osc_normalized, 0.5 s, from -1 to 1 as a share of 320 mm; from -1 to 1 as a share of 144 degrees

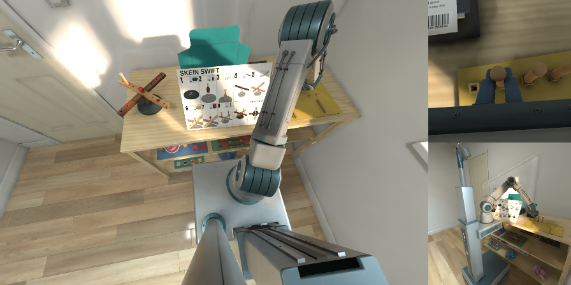R 584 -338 68, 66 -1 -75, -1 -100 1, 12. Base. Head -7 65. Camera -16 142 687, 41 -5 -91, -12 -99 0

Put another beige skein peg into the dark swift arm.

[-0.003, 0.000, 0.127, 0.000, 0.000, 0.000, 0.99, 0.000, 0.000, 0.000, 0.000, 0.000]
